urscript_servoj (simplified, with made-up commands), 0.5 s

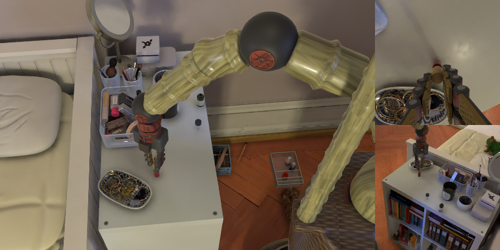R joints -76 36 31 77 0 36 -86, 184 618 89, 0 0 -100, -32 -95 0, 18. Torso joints 266. Camera -471 441 1192, 59 6 -80, 10 -99 -1
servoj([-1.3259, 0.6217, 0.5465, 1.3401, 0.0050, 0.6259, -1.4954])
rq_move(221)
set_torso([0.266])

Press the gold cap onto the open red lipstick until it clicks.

servoj([-1.3259, 0.6348, 0.5508, 1.3338, 0.0051, 0.6150, -1.4954])
rq_move(239)
